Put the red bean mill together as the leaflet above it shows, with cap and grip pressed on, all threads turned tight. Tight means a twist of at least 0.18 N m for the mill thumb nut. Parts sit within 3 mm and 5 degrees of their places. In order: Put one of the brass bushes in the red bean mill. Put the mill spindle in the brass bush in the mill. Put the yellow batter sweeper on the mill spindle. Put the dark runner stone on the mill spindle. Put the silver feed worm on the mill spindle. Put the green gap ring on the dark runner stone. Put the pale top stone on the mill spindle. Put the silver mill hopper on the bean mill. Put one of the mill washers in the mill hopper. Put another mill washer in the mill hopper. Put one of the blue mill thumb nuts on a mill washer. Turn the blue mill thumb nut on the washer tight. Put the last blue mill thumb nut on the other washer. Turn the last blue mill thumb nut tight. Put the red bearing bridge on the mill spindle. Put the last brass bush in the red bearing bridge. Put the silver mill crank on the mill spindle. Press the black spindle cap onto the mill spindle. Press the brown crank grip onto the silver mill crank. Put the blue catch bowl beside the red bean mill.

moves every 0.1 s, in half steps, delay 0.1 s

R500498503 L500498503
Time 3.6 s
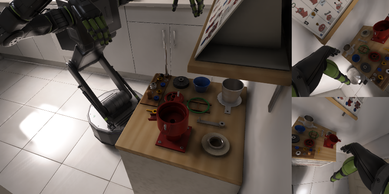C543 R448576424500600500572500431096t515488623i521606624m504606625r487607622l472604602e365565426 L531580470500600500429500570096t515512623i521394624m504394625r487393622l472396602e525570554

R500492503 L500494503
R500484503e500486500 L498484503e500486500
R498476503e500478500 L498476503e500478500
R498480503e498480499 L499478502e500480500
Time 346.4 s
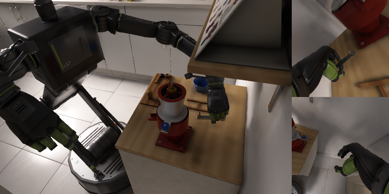C543 R442590324511598515580500440036t515521624i524572625m506572625r490540566l478539560e349577325 L551659386517598494518503598005t518468607i518442609m506455563r490459557l478459551e512604477

L478432499499460502500
L475430497499462502500
L472430497499462502500e507450508
L473428493500460500500e504454495
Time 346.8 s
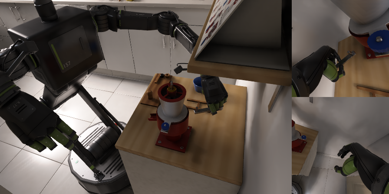C543 R442590324511598515580500440036t515521624i524572625m506572625r490540566l478539560e349577325 L547645386518598498489504599005t518468607i518442609m506455563r490457556l478458550e515596484

L474426488502460501500e501456481
L473424483500460503500
L473426480499460502500
L473422476500460500500
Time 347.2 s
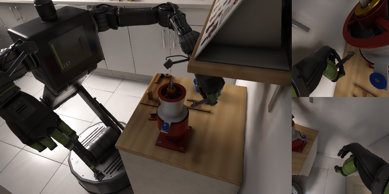C543 R442590324511598515580501440036t515521624i524572625m506572625r490540566l478539560e349577325 L542630384517598503461503592005t518468607i518442609m506455563r490457556l478458550e515586481

L470426473500462500500
L466426468500462500500
L462432464500460500500
L452436460499460502500
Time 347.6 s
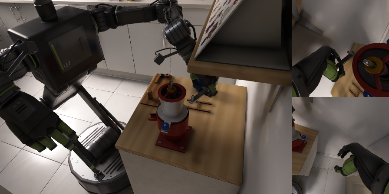C543 R442590324511598515580500440036t515521624i524572625m506572625r490540566l478539560e349577325 L536615378516598508437504577005t518468607i518442609m506455563r490457556l478458550e513578470

L441444459499462502500e463456421
L429450461500462500500e456456421
L420448471500466500500e454458427
L419446485500470500500
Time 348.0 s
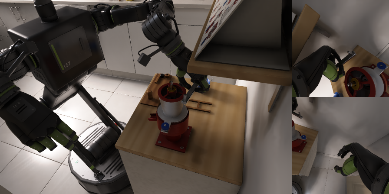C543 R442590324511598515580500440036t515521624i524572625m506572625r490540566l478539560e349577325 L523603369512599512417504556005t518468607i518442609m506455563r490457556l478458550e506568454

L429448503500476500500
L448460514500484500500
L469486515502492501500
L487514508502496501500
